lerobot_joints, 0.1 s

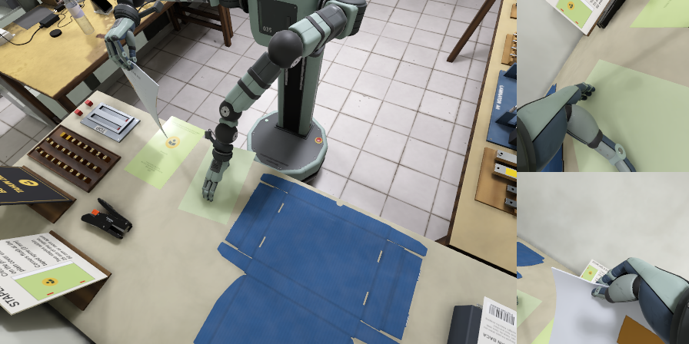R joints 96 63 123 110 62 15 -45, 569 -222 1153, 43 41 -81, 88 0 47, 0, tips 11 34 105, 16 45 106, 4 45 106, -10 45 101. L joints 105 -11 26 64 29 -1 0, 643 25 796, 0 1 -100, -100 -1 0, 81, tips 12 32 89, 18 -110 90, 4 -111 90, -11 -111 88. Torso joints 686. Base. Camera 907 397 1606, -39 -28 -87, -48 87 -6
{"right_j1.pos": 95.5, "right_j2.pos": 63.3, "right_j3.pos": 122.5, "right_j4.pos": 109.9, "right_j5.pos": 62.0, "right_j6.pos": 14.9, "right_j7.pos": -45.2, "right_grip.pos": 0, "right_thumb_x.pos": 11.1, "right_thumb_y.pos": 34.4, "right_thumb_z.pos": 105.1, "right_index_x.pos": 15.5, "right_index_y.pos": 45.0, "right_index_z.pos": 105.8, "right_middle_x.pos": 3.6, "right_middle_y.pos": 45.3, "right_middle_z.pos": 106.1, "right_ring_x.pos": -10.1, "right_ring_y.pos": 44.6, "right_ring_z.pos": 100.7, "left_j1.pos": 104.8, "left_j2.pos": -11.5, "left_j3.pos": 26.2, "left_j4.pos": 63.9, "left_j5.pos": 29.0, "left_j6.pos": -0.7, "left_j7.pos": -0.4, "left_grip.pos": 100, "left_thumb_x.pos": 12.3, "left_thumb_y.pos": 31.6, "left_thumb_z.pos": 89.0, "left_index_x.pos": 17.8, "left_index_y.pos": -109.9, "left_index_z.pos": 89.6, "left_middle_x.pos": 3.6, "left_middle_y.pos": -111.1, "left_middle_z.pos": 90.4, "left_ring_x.pos": -10.7, "left_ring_y.pos": -111.3, "left_ring_z.pos": 88.1, "t1.pos": 685.7, "forward.pos": 0.0, "left.pos": 0.0, "turn_left.pos": 0.0}

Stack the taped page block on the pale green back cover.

{"right_j1.pos": 95.6, "right_j2.pos": 63.2, "right_j3.pos": 122.5, "right_j4.pos": 109.7, "right_j5.pos": 62.1, "right_j6.pos": 14.9, "right_j7.pos": -45.3, "right_grip.pos": 0, "right_thumb_x.pos": 14.6, "right_thumb_y.pos": 57.5, "right_thumb_z.pos": 94.6, "right_index_x.pos": 16.3, "right_index_y.pos": 31.2, "right_index_z.pos": 100.1, "right_middle_x.pos": 4.0, "right_middle_y.pos": 37.8, "right_middle_z.pos": 102.0, "right_ring_x.pos": -10.1, "right_ring_y.pos": 44.5, "right_ring_z.pos": 100.6, "left_j1.pos": 104.2, "left_j2.pos": -11.6, "left_j3.pos": 26.0, "left_j4.pos": 63.5, "left_j5.pos": 28.9, "left_j6.pos": -0.7, "left_j7.pos": -0.4, "left_grip.pos": 100, "left_thumb_x.pos": 12.3, "left_thumb_y.pos": 31.6, "left_thumb_z.pos": 89.0, "left_index_x.pos": 17.8, "left_index_y.pos": -109.9, "left_index_z.pos": 89.6, "left_middle_x.pos": 3.6, "left_middle_y.pos": -110.2, "left_middle_z.pos": 90.8, "left_ring_x.pos": -10.6, "left_ring_y.pos": -111.4, "left_ring_z.pos": 88.0, "t1.pos": 685.7, "forward.pos": 0.1, "left.pos": 0.0, "turn_left.pos": 0.0}
